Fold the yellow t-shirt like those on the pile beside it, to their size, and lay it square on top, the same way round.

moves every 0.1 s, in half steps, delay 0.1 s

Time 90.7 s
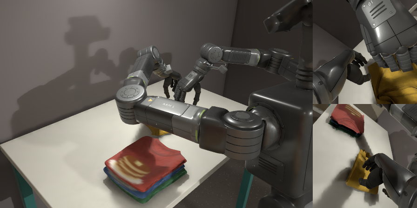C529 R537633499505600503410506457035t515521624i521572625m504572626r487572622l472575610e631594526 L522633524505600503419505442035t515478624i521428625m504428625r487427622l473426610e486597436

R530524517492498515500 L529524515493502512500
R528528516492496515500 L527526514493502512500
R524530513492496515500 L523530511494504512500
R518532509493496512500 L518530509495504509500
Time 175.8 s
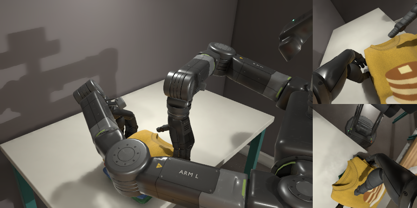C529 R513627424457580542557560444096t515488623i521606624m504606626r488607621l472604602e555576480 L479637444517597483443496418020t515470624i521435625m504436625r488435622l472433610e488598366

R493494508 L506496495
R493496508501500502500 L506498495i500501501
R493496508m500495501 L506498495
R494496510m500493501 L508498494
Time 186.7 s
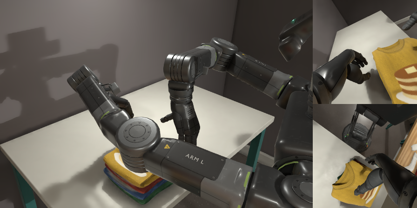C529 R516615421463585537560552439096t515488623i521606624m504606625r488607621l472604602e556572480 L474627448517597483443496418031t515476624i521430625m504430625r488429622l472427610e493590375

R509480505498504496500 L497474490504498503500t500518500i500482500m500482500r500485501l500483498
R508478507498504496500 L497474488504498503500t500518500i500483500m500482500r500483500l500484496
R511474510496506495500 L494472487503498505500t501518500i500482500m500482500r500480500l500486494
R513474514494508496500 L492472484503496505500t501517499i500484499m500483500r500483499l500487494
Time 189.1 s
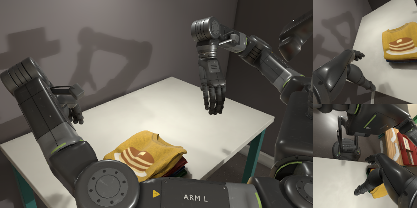C529 R547602456493598521528522407096t515488623i521606624m504606625r488607621l472604602e597577508 L442604406500600500481500402096t515512623i522394624m504394625r488393622l472396602e482583330

R513498514 L489496481
R506498504500502500500 L498498492501498502500
L502498499
hold
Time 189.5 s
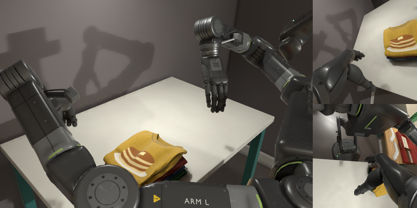C529 R549602457494598520526521406096t515488623i521606624m504606625r488607621l472604602e600578509 L440604403500600500483500401096t515512623i522394624m504394625r488393622l472396602e482583328

hold
hold
hold
hold
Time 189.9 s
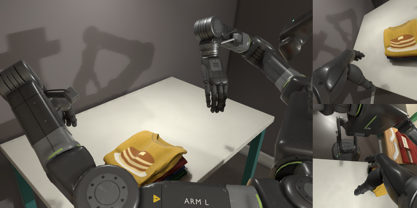C529 R549602457494598520526521406096t515488623i521606624m504606625r488607621l472604602e600578509 L440604403500600500484500401096t515512623i522394624m504394625r488393622l472396602e482583328

hold
hold
hold
hold
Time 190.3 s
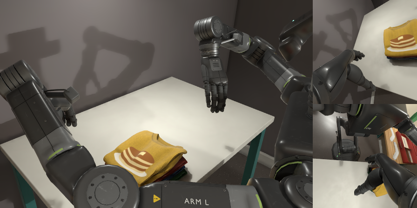C529 R549602457494598520526521406096t515488623i521606624m504606625r488607621l472604602e600578509 L440604403500600500483500401096t515512623i522394624m504394625r488393622l472396602e482583328

done
